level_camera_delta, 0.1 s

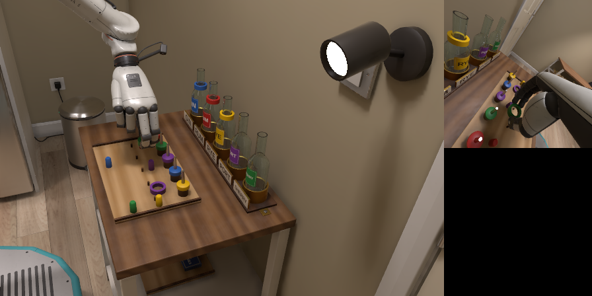R -182 598 917, -1 100 -2, 39 -1 -92, 34, tips 21 38 176, 34 93 178, 9 93 177, -14 58 84, -30 58 76. Base. Camera 690, 3 56 83, 100 -5 0

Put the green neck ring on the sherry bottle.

R541475483500488500485t501509498i499495499m500496499r499501497l500501498 B500500500
